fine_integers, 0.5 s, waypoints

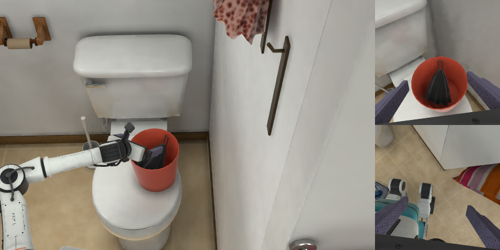R 259 -216 534, 0 0 -100, 0 -100 0, 128. L 654 434 314, 68 21 -70, 30 -95 0, 128. Camera 10 -395 1755, 45 42 -79, 69 -73 0
25940,-21647,53404,-31410,25,1,12800,65372,43394,31375,-27615,-4291,-11610,12751

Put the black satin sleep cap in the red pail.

25954,-21645,53403,-31409,25,-13,12800,65015,43257,31902,-27647,-4291,-11553,12768
